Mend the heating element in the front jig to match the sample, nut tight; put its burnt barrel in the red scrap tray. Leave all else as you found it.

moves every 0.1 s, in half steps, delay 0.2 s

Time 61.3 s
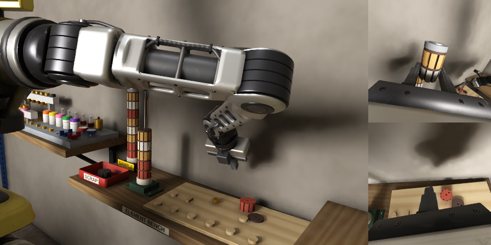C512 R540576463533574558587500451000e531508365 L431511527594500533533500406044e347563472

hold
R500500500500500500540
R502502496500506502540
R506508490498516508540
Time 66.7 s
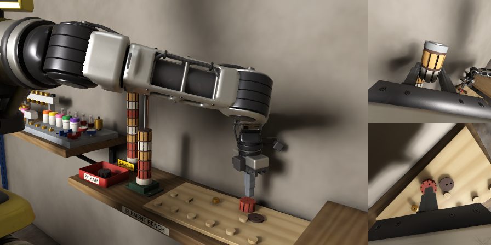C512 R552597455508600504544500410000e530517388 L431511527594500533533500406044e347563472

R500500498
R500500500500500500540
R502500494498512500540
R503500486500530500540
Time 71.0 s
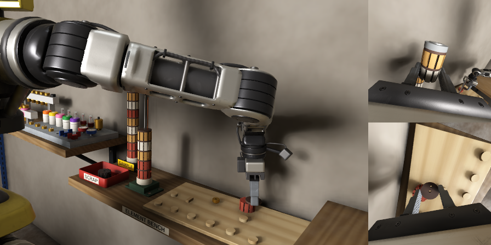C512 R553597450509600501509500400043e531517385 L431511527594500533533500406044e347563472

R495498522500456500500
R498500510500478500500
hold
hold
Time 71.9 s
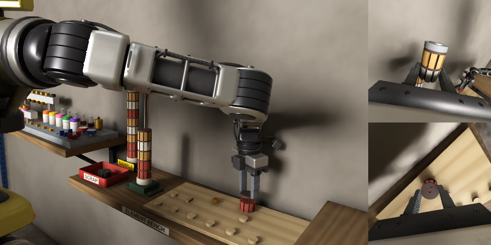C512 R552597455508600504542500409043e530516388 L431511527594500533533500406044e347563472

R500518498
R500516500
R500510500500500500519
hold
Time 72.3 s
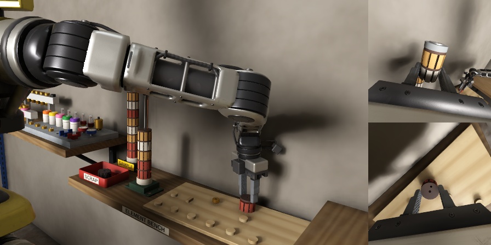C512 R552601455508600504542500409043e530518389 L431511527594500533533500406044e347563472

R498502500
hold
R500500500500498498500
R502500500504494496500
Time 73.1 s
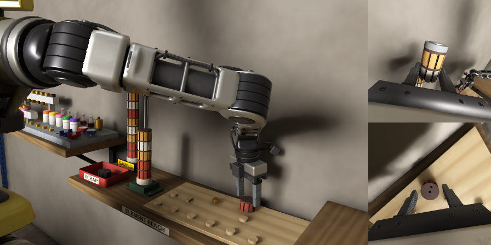C512 R552602455514598510550502413062e530518385 L431511527594500533533500406044e347563472

R502508502525466473500
R500508504525466473500
R500506502525468471500
R500504502525468471500
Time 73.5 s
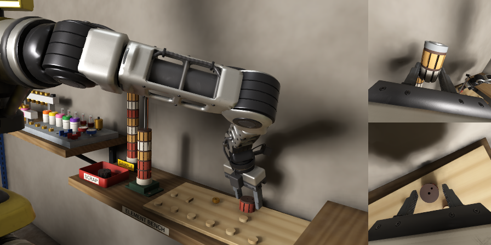C512 R553604456528590533570505428062e531517376 L431511527594500533533500406044e347563472

R498504502523468473500
R498502502519474479500
R498502502513482487500
R500500500506492492500
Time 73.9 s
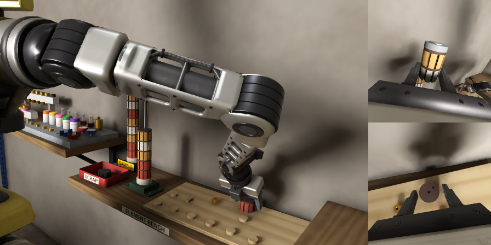C512 R552604456534577554584501446062e530519368 L431511527594500533533500406044e347563472

hold
hold
hold
hold
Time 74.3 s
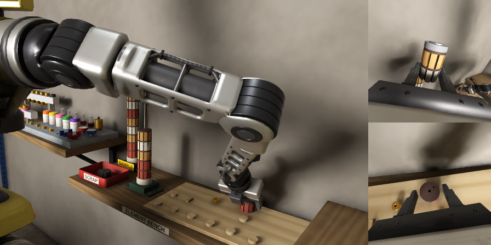C512 R552605456534574557586500449062e529520367 L431511527594500533533500406044e347563472

hold
R502500500
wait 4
R498500500500500500460
R498500500500500500460
R500500500500500500460
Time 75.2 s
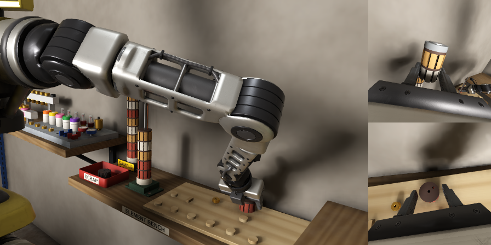C512 R552605456534574557586500449062e529520367 L431511527594500533533500406044e347563472

R500500500500500500490
R500500500500500500490
R500494500500500500490
R500484500
R494466502502502500500
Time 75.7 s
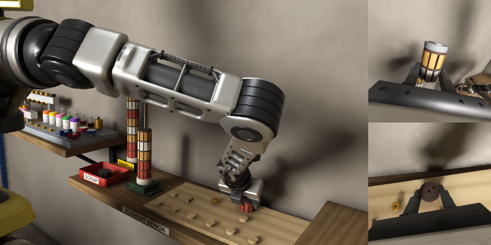C512 R552605456534574557586500449044e529520367 L431511527594500533533500406044e347563472

R486450505500504500500
R473434513500508500500
R463424518500512500500
R451420522500514500500
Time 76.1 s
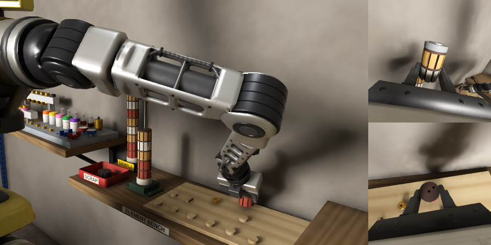C512 R550597457535574557585500447044e530516365 L431511527594500533533500406044e347563472

R443420525500516500500
R439420527502518500500
R441418527502518500500e506494538
R441418525500518500500e508488550
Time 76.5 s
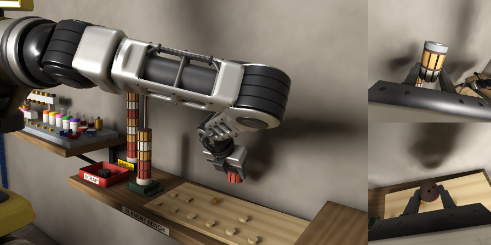C512 R537577462542574552577500437044e531514367 L431511527594500533533500406044e347563472

R441418527500518500500
R441420527500518500500
R441420525500518500500
R441420525500518500500
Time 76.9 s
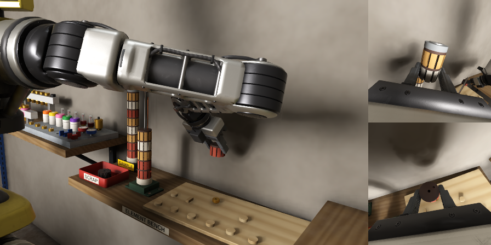C512 R526562467548574547569500428044e532512379 L431511527594500533533500406044e347563472

R441420525500518500500
R441420525498518500500
R439418525498518500500e475448599
R439418527500518500500e470420591 Le502502500
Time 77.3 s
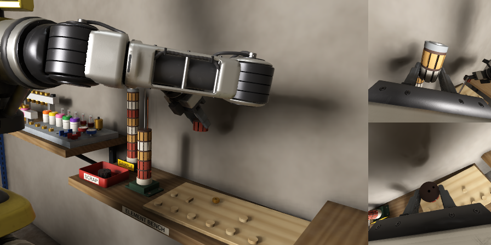C512 R513545473553574540559501420044e529509398 L431511527594500533533500406044e347563472

R441418525500518498500e462404580
R439422525500518500500e453400572
R437426525500516500500e445398560
R435438529500514500500e438404551
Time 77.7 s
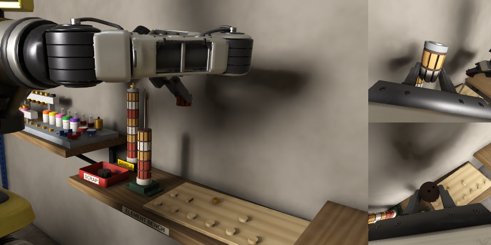C512 R500528478559574532548500412044e521490416 L431511527594500533533500406044e347563472

R433452531502510500500e430412545
R428472533e428428541
R427486531500502500500e428442539
R437500527e434458533
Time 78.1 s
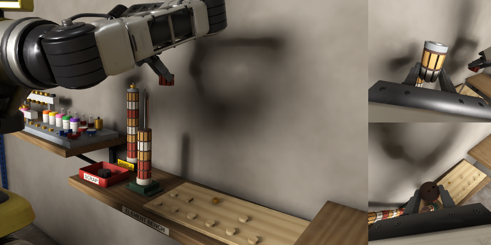C512 R486516484562574527540500408044e507471426 L431511527594500533533500406044e347563472

R451506522e447472524
R471512515e467484513
R486514507e482490507
R494514502e490490502
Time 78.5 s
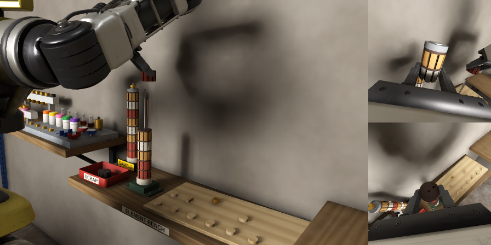C512 R473516489562574526539500408044e495465431 L431511527594500533533500406044e347564472

R498510500e494490498
hold
hold
hold
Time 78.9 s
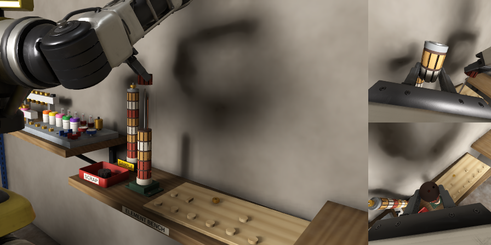C512 R472518490562574526539500408044e493463431 L431511527594500533533500406044e347563472

R500504498
R500508498
R500514498
R500516498
R500516500
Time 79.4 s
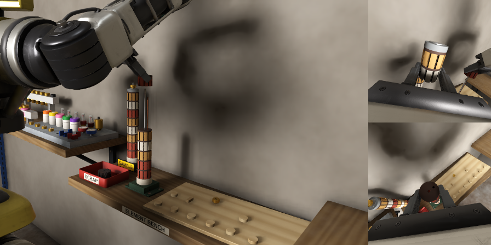C512 R472520490562574526539500408044e494464432 L431511527594500533533500406044e347563472

R500512500
R500506500
hold
hold
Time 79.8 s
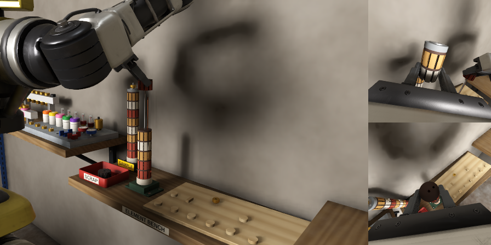C512 R473523490562574526539500408044e494465432 L431511527594500533533500406044e347563472

R500506500
R500514500
R500524498
R500532498
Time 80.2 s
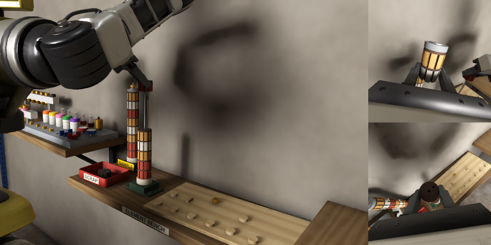C512 R473524490562574526539500408044e494466433 L431511527594500533533500406044e347563472

R500542500
R500548500
R500556500
R498564500
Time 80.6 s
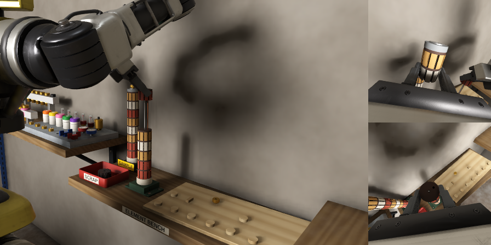C512 R473533490562574526539500408044e494469435 L431511527594500533533500406044e347563472

R500568500
R500566500
R500560500
R500550500
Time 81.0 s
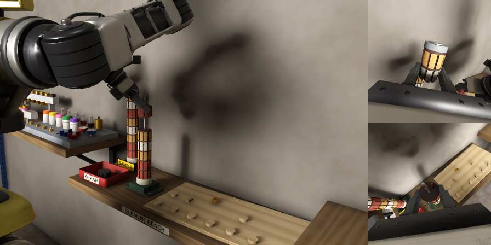C512 R472547490562574526539500408044e493477439 L431511527594500533533500406044e347563472

R498532500
R498516500500500500522
R500504500
hold
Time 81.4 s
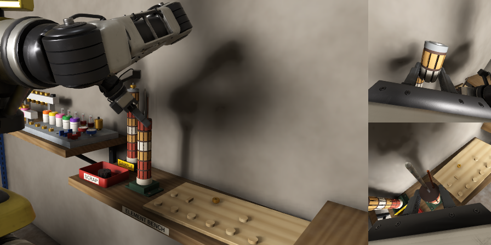C512 R472555490562574526539500408049e493481441 L431511527594500533533500406044e347563472

hold
hold
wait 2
R492490496
R482478493
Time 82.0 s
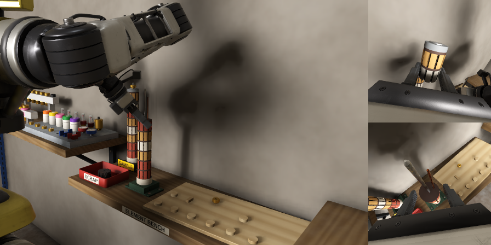C512 R472555490562574526539500408066e493481441 L431511527594500533533500406044e347563472

R465460486 L500498498
R455448480 L502500496
R457448472 L511500488500502500500
R470462463500500502478 L521500481500506500500
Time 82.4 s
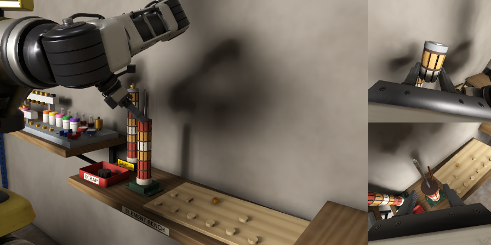C512 R466547487562574526539500408066e490477441 L431511527594500533533500406044e347563471

R498496448498502506500 L533502470500508500500
R527528435498504508500 L544504460500510498500
R545550428498506510500 L550504456500510498500
R553558426497506512500 L552506454500512500500
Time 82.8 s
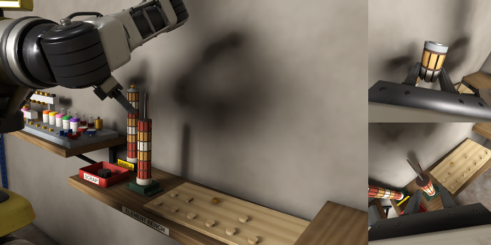C512 R466547475559577525538501407044e494475438 L439512520596500527527499404044e350564471

R561562437495508516500e572522451 L550506452500512500500
R570562453495508520500 L550506452500512500500
R579560476495510524500 L552504452500512498500
R587558490493512526500 L552504452500512498500e536506492
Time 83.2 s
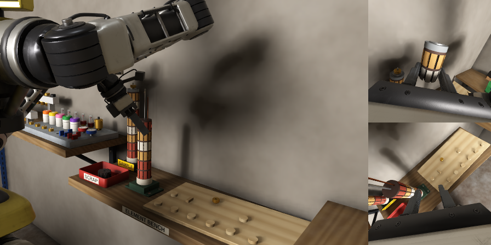C512 R480560463550585519532502405044e509480428 L450513510598500519519499402044e356566470

R590558498493514528500 L550506452500512500500e537506490
R590558500493514530500 L550506454500512500500e536504492
R590558500495512530500 L550504454500510500500e534504492
R590556500495512528500 L548504456500508500500e535502490
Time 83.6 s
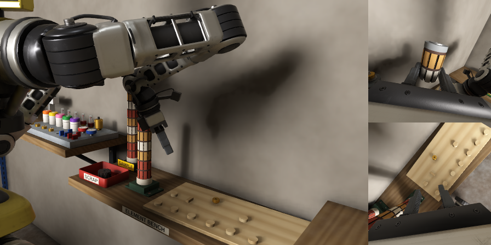C512 R497571463535593511523503403044e523488411 L460515502599500511511499401044e364567468

R590556500493512528500 L544502458500506500500e535502486
R588556502493512528500 L542502462500504498500
R584556502495512528500 L535504470
R578558502497512526500 L525508477
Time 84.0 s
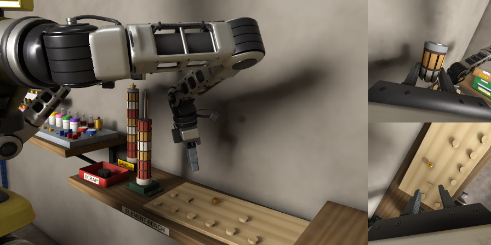C512 R516583463515599503514501401044e529496401 L470515493600499507507499400044e371567465

R558562501497508518500 L513510487
R534562502498504510500 L506512494
R514550501 L502512498
R504534500 L500508500
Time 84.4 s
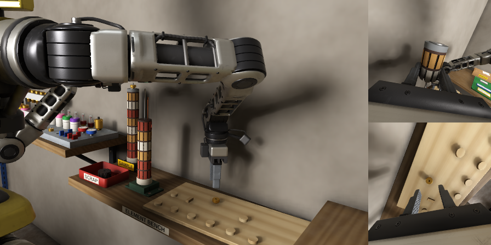C512 R529596463500600500507500400044e529505401 L474518490600499507507499400044e373568463

R500518500
R500506500500500500500
hold
hold
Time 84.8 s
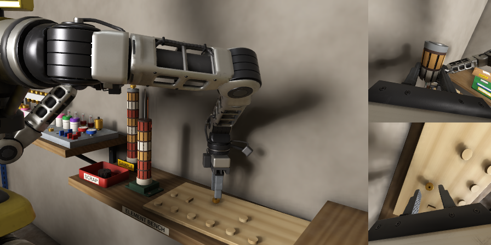C512 R529601463500600500507500400044e528508402 L474519490600499506506499400044e372569462

hold
hold
hold
R498500500
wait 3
R500504500 L498504500
R500512500 L498508500
R500522500 L498514500
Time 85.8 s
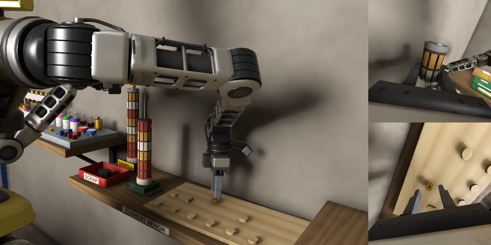C512 R529601463500600500507500400044e528508403 L474519490600499506506499400044e372569462

R502528500 L500518498
R502526500 L500516498498500500500
R500518500 L500512500
R500510500
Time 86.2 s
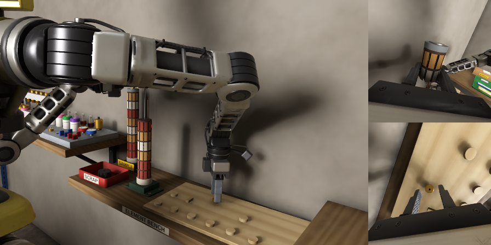C512 R529607463500600500507500400044e527511404 L474523489600499506506499400044e370570461

hold
hold
R500498500500500500460
R500498500500500500460
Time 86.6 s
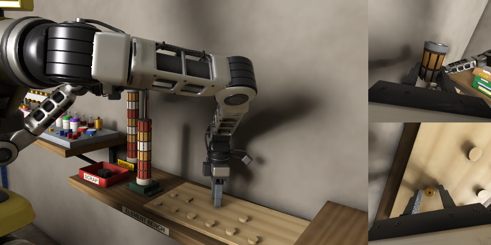C512 R530608463500600500507500400044e527512404 L474523489600499506506498400044e370570461

R500500500500500500467
hold
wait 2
R498490500 L500506500
R496476500500498500500 L500514500
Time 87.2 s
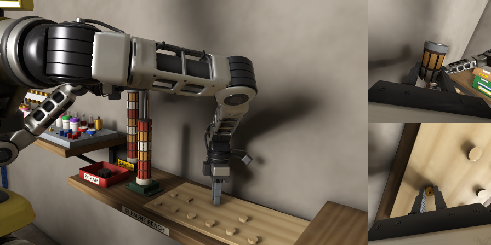C512 R530608463500600500507500400021e527512404 L474523490600499506506498400044e370570461

R490452504500490500500 L500526500
R480430509500482500500e506456494 L500536498
R465412516500470500500 L500542498
R453404522500458500500 L500542500
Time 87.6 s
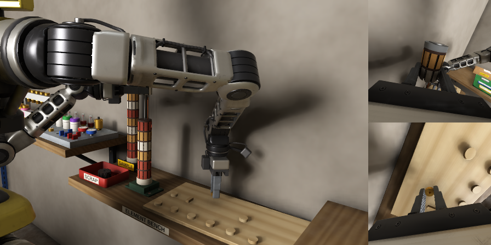C512 R526596465500600500516500401021e528506403 L474530489600499506506498400044e367571459

R447402524500452500500 L500542502
R447400526500452500500 L500542500e485506485
R447402526498452500500 L500542500e485506485
R445402525498452500500 L500540500500498500500e484504491
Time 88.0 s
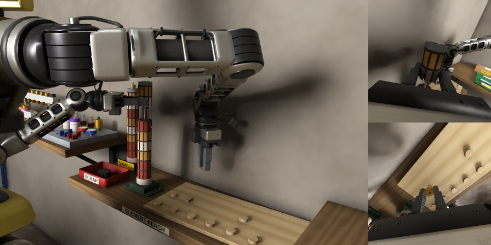C512 R517578469500600501545500411021e528496403 L474538490600499506506498400044e362572457

R445402523500452500500 L498536500e484502497
R447400524500452502500 L498528500e488500497
R447400524500452502500 L500516500
R447402526500452500500 L500510500500500500528
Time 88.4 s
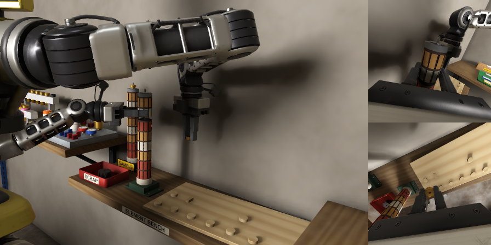C512 R505556474500600500574500433021e525487406 L474546490600499507507498400044e359572455

R445402525500452500500
R445402525498452500500e468456533
R447404526498452500500e464456532
R445410525500450500500e462462534
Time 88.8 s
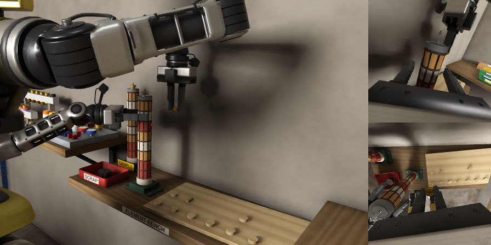C512 R493535480500600500593500463021e520478412 L474547490600499507507498400072e359572455

R439430529500448500500e460472538 L492500500
R433450531500448500500 L482500499
R433476531500450500500 L464502498
R441494527500456500500 L450500496
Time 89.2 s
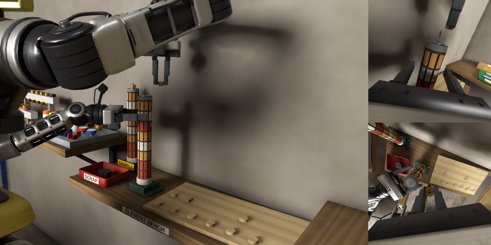C512 R480520485500600500600500500021e511471421 L472547489600499507507498400072e357573455

R461510518500470500500 L442500495
R482516509500486500500 L442500497
R494514504502496502500 L456500496
R498510502 L470498499
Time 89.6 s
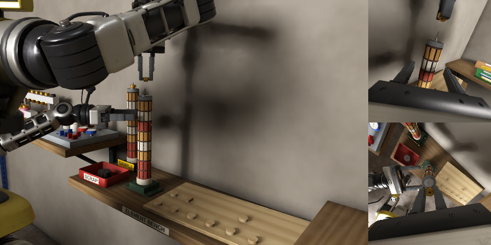C512 R471520489500600500597500523021e506472427 L461547489600500507507498400072e345571454

R500506500500500500500 L486500499
L496500500
hold
hold
